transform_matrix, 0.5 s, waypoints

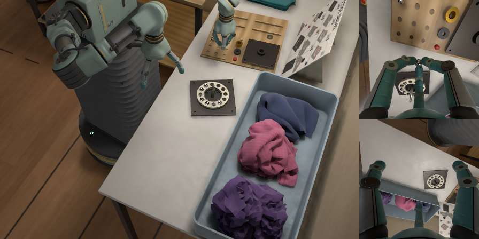R 444 -181 1116, 0 0 -100, 0 100 0, 142, tips 0 -82 147, 71 41 147, -71 41 147. L 478 242 892, 0 0 -100, 50 87 0, 13, tips 0 14 146, 13 -8 146, -12 -7 146. Base. Camera 1000 -848 2110, -32 45 -83, 83 55 -2
right matrix: -1.000 0.000 -0.003 0.444 0.000 1.000 -0.001 -0.181 0.003 -0.001 -1.000 1.116; gripper: 0.142; thumb: 0.000 -0.082 0.147; index: 0.071 0.041 0.147; middle: -0.071 0.041 0.147
left matrix: -0.866 0.500 -0.002 0.478 0.500 0.866 0.000 0.242 0.002 -0.001 -1.000 0.892; gripper: 0.013; thumb: 0.000 0.014 0.146; index: 0.013 -0.008 0.146; middle: -0.012 -0.007 0.146
base: 0.000 0.000 0.000

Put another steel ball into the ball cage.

right matrix: -1.000 0.000 -0.001 0.444 0.000 1.000 0.001 -0.182 0.001 0.001 -1.000 1.116
left matrix: -0.980 0.198 0.002 0.573 0.198 0.980 0.004 0.094 -0.001 0.004 -1.000 0.906; gripper: 0.000; thumb: 0.000 0.008 0.143; index: 0.005 -0.003 0.142; middle: -0.005 -0.003 0.142
base: 0.000 0.000 -0.001
